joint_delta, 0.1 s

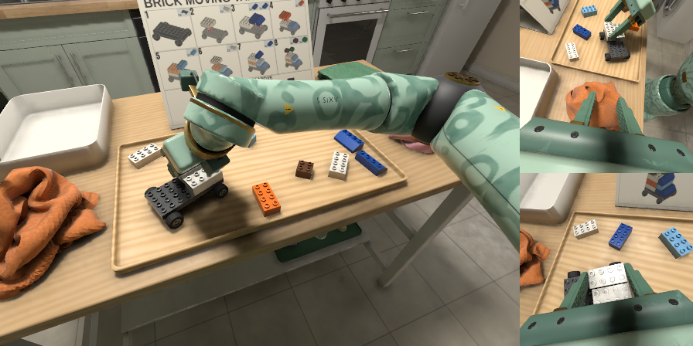R joints 102 28 -82 114 -155 95 36, 586 -31 70, 58 24 -78, 38 -92 0, 62. L joints 104 56 -69 90 -93 104 -86, 567 233 150, 0 -62 -79, -100 1 -1, 37. Torso joints 167. Base. Head -21 45. Camera 225 -29 379, 66 -25 -71, -35 -94 0

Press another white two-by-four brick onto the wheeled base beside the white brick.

R497503499504497499502486 B500500500 E500501
